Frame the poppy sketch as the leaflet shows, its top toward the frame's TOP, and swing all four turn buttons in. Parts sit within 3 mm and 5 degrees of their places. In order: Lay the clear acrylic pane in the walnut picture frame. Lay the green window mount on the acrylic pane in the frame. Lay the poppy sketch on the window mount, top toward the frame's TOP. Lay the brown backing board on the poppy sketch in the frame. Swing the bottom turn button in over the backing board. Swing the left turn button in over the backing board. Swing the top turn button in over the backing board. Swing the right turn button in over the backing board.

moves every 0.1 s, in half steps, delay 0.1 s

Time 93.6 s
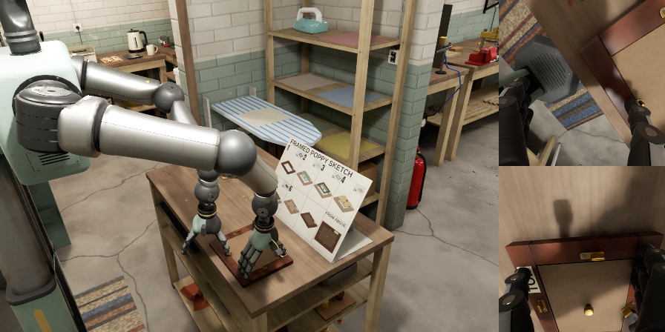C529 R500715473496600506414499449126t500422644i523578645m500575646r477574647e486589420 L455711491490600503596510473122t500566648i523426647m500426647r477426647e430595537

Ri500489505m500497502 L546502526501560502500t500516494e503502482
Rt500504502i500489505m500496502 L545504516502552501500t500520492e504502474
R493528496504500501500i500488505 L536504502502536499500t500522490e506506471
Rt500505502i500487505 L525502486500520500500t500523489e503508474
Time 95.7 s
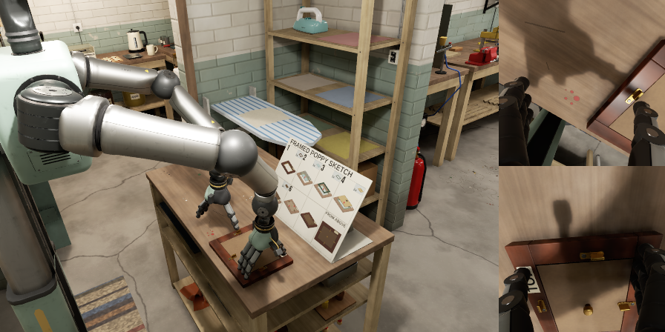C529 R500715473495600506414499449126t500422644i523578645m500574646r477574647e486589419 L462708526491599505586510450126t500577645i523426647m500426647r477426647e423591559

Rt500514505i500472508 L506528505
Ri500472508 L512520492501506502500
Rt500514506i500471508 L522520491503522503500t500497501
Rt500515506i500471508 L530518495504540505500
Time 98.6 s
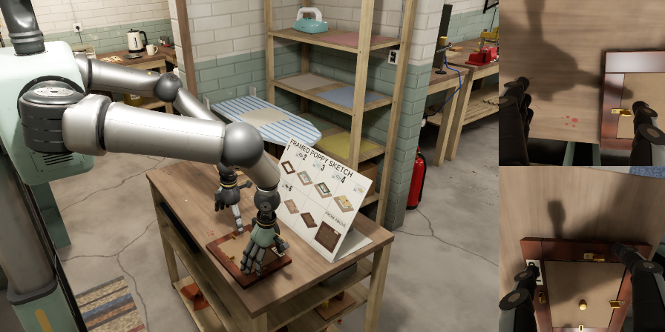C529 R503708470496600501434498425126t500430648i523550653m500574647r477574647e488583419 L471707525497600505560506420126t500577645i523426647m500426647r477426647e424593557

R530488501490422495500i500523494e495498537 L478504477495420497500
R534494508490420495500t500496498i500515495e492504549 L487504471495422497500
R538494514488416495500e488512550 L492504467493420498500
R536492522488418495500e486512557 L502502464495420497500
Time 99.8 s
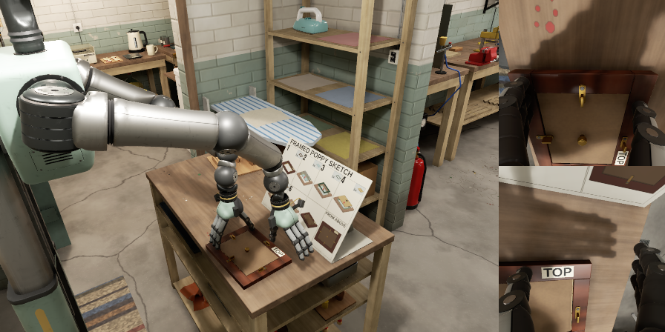C529 R522709484516598488569480430126t500424645i523573647m500574647r477574647e480589446 L475714507504600493584501554126t500577645i523423646m500426647r477426647e417610550

R479506486498504501500 L497532497t500499500i500503501
R470502476496524501500 L496534499i500505502
R457502467495542506500 Lt500498501i500507503m500502501
R444504467496554507500 Lt500497501i500508503m500503501
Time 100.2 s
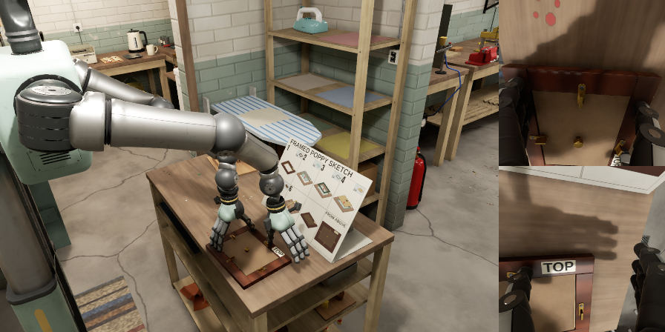C529 R516709481514598484556479420126t500425645i523573647m500574647r477574647e480589444 L476714507504600493583500556126t500578644i523420644m500423646r477425646e418610548

R435504472495562510500 Lt500496502i500510504m500504501
R430502484495564512500t500498499 Lt500495502i500511504
R427502495497564511500 Lt500494503i500513505m500506502r500502500
R433502506499558511500t500497499 Lt500493503i500514505
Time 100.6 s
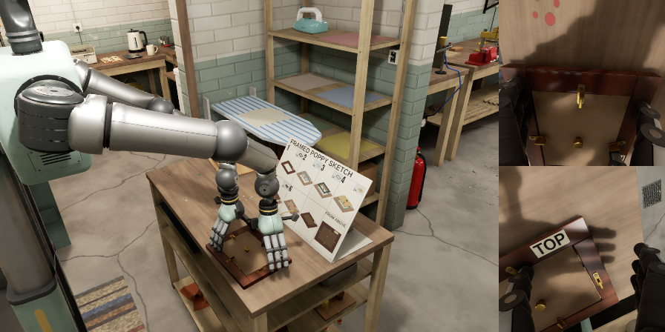C529 R504710476499598480512480403126t500427646i523573647m500574647r477574647e481593440 L476714507504600493583500555126t500579643i523420644m500423645r477425646e418610548

R443502513499550511500 Li500515506m500506503
R458500519498534507500t500495498 Lt500491504i500516506m500507503
R465502523500516506500 Li500517506r500502501
Rt500491496 Lt500490504i500518506m500508503
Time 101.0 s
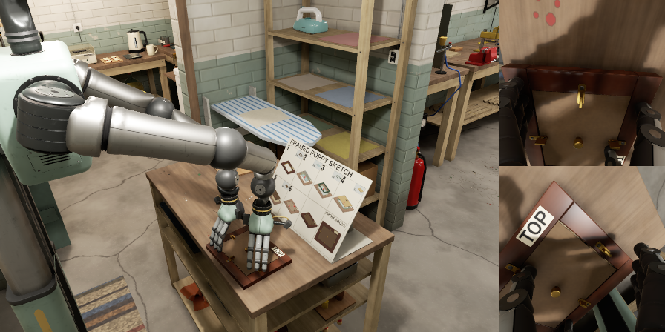C529 R497709477491598481483480404125t500431648i523573647m500574647r477574647e480595438 L476714507504600494583500556126t500579643i523421644m500424645r477426646e418610548

R478504517t500489495 Lt500489504i500519507
Rt500487495 Lt500488505i500520507m500508504
Rt500486494 Lt500487505i500521508m500509504
R482502516t500485493 Li500522508r500502501
R488500508t500484492 Lt500486506i500523508m500510504
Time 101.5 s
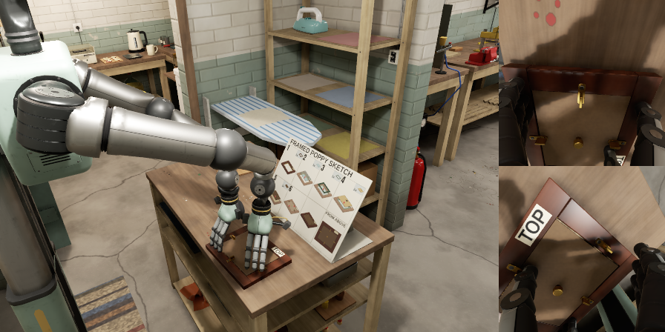C529 R497709477490598481481480404126t500430648i523573647m500574647r477574647e480595438 L476714507504600494583501556126t500579643i523421645m500424646r477426646e418610548

R494494495t500483491 Lt500485506i500524508
R502484485501490504500t500483491e514480483 Lt500484506i500525508m500511504
R508472472502490501500 Li500526508
R509474455504490499500 Lt500483507i500527508m500511504r500501501
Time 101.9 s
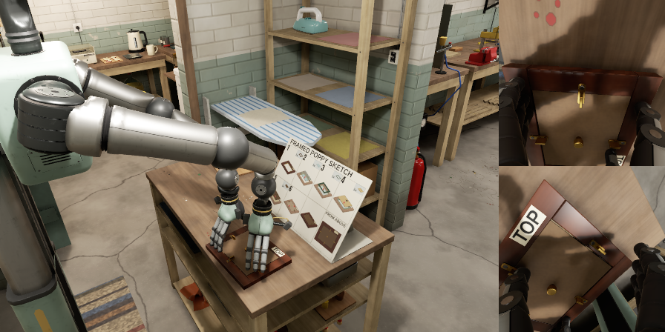C529 R497707474490598481486480403126t500417641i523573647m500574647r477574647e483592434 L476714507504600493583501556126t500579643i523421645m500424646r477426647e418610548

R509484434505488496500t500502502 Lt500482507i500528508m500511504
R506496410508486493500t500509505 Li500529508m500512504
R506502396508484493500t500510506 Lt500481507
R505506398508486493500t500508504 Lt500480507i500530509
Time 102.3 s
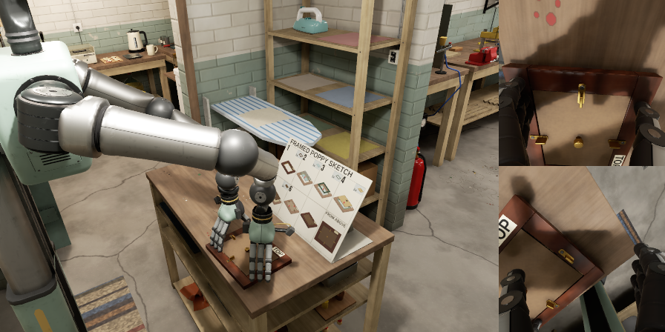C529 R499705456496599485495485401126t500420643i523573647m500574647r477574647e487587412 L476714507504600493583501556126t500579644i523422645m500425646r477427647e418610548

R503510415507488496500 Li500531508m500512504
R503524447505492496500 Li500532508m500512504
R502536472 Li500532508m500512504
R493530498t500501500 Li500533508
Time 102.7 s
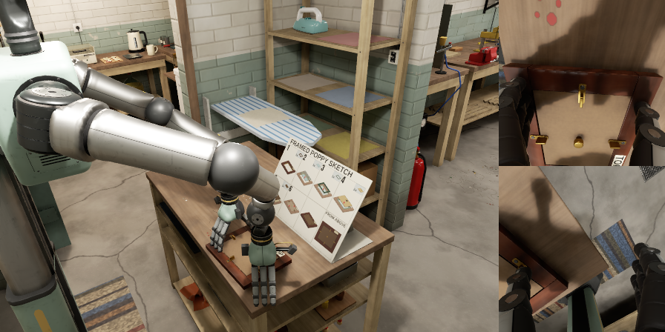C529 R499710443500599489501489401126t500424645i523574647m500574647r477574647e486587399 L476714507503600493583501556126t500579644i523423645m500426646r477427647e418610548

R482514516500508500500 Li500533508
R468504526500526500500 Li500534508r500500499
R455502530500544500500 Lt500480507m500512504
R451502538500556500500t500496498 Li500535508
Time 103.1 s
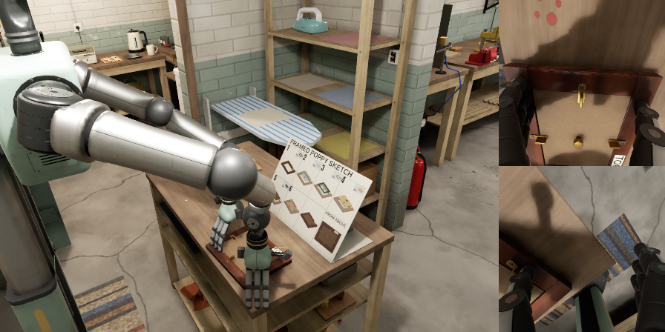C529 R493711446498599490481489402126t500428646i523574647m500574647r477574647e485591400 L476714507503600493583501556126t500579644i523423645m500426647r477427647e418610548

R453502544501562502500t500494498 Lt500479507i500536508
R459500550501566502500 Lr500499500
R468500554499564502500t500492497 Li500537508
R480500552499560502500
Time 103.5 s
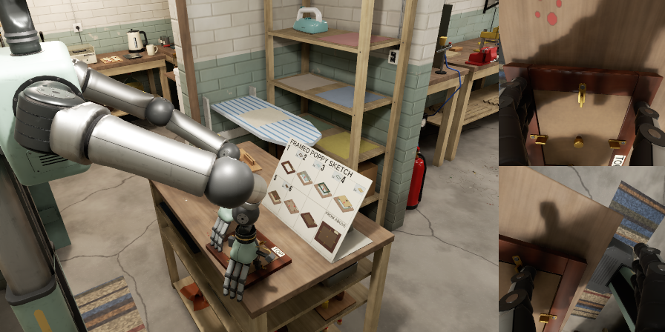C529 R485712455494599492439490422126t500428647i523574647m500574647r477574647e484596403 L476714507503600493583501556126t500578644i523424646m500426647r477426646e418610547

R491500547501552502500t500491496 Lt500479507i500537508
R503502537500534500500t500490496 Li500538508
R511502530500518500500t500489495 Lm500511503
R513502521t500487494 Li500537507
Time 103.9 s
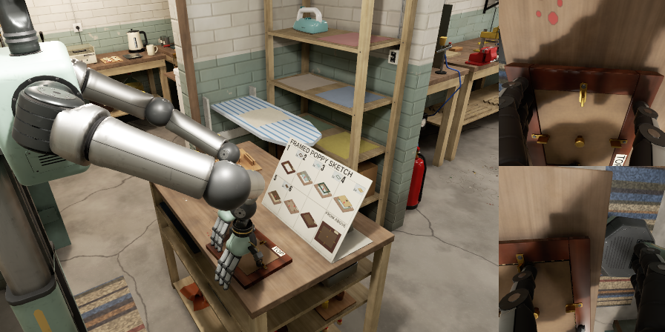C529 R483712461492600494419490442126t500428647i523574647m500574647r477574647e483599406 L476714506503600493583501556126t500576645i523427647m500430648r477426646e419610547

Rt500488494 Lm500506502
Rt500488494 Lm500504501
Rt500488493 Li500533506m500502501
Rt500487493 Li500532506m500501500
R501498504t500487493 Lt500483505m500499500
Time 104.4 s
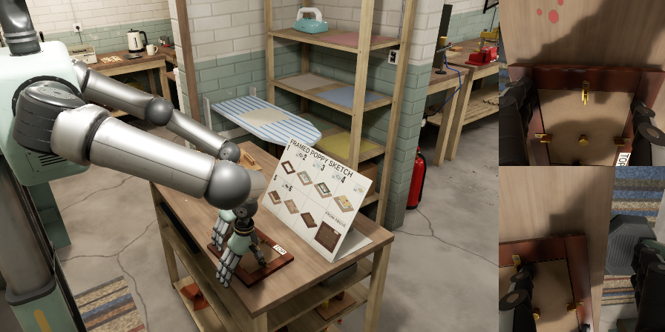C529 R484712462492599494419490442126t500427646i523574647m500574647r477574647e483599407 L476714506503600493582501557125t500574646i523428647m500432648r477426646e419610547

R498496499t500487493 Li500531506
R494494495 Lt500484505m500498500
R494490494500500500500 L491536505i500531506m500497499
R497480497e506484492 L490524503m500497499
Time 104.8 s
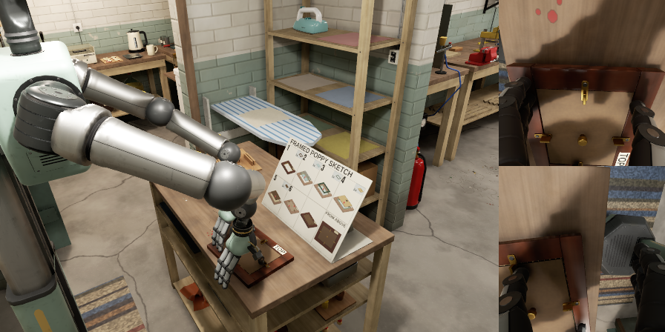C529 R482711460491599494419489442126t500418641i523574647m500574647r477574647e483599405 L476714506503600494582501557126t500574646i523428647m500430648r477426646e419610547

R499466498t500496498 L491508505t500486504i500531506m500497498
R498438494t500503502 L491474505i500529506m500497499
R493414485t500508505 L491438505t500490503i500525505
R487404471t500509505 L487410504t500504499i500500501
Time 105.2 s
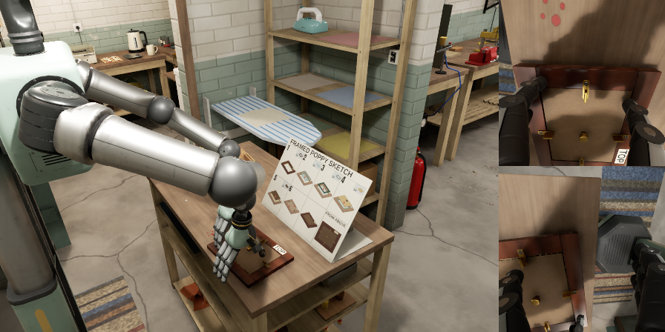C529 R482699459491599494419490442126t500417641i523574647m500574647r477574647e485592399 L476707507504600493583501556118t500562649i523454653m500426647r477426646e418608552

R478412456e508442450 L474402504t500512496i500478495
R482436462t500504502e507446467 L462406505t500513496i500473494e499448551
R489462476e505464482 L456418507i500479494e507430550
R495484489 L465446509t500505498e509438535
